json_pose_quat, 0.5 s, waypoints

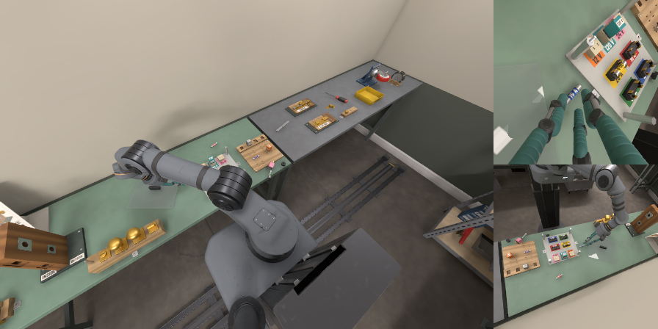R 586 161 52, 0 -54 -84, 1 -84 54, 29. Base. Camera -1 129 883, 47 -32 -82, -56 -83 0
{"arm": {"position": [0.586, 0.161, 0.052], "rotation": [0.282, 0.959, 0.005, 0.001], "gripper": 0.029}, "base": [0.000, 0.000, 0.000]}

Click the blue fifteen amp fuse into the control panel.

{"arm": {"position": [0.586, 0.135, 0.014], "rotation": [0.286, 0.958, 0.008, 0.004]}}
